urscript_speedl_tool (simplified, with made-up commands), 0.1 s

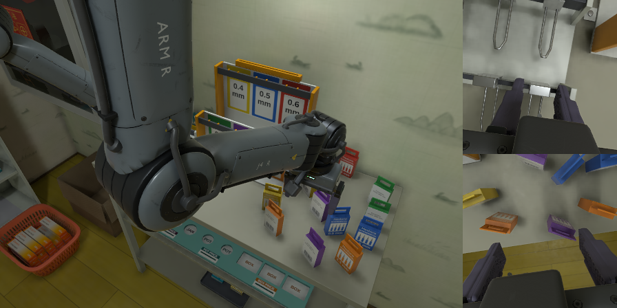R 179 562 494, 7 99 12, 85 0 -52, 94. L -238 668 839, 22 91 35, 85 0 -53, 40. Base. Camera 753, -1 65 76, 100 1 0

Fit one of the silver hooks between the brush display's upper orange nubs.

right: speedl(in_tool([0.000, 0.000, 0.000, 0.00, 0.00, 0.00]), a=5)
right: rq_move(0)
left: speedl(in_tool([0.000, 0.000, 0.000, 0.00, 0.00, 0.00]), a=5)
left: rq_move(198)
set_base([0.000, 0.000, 0.00])
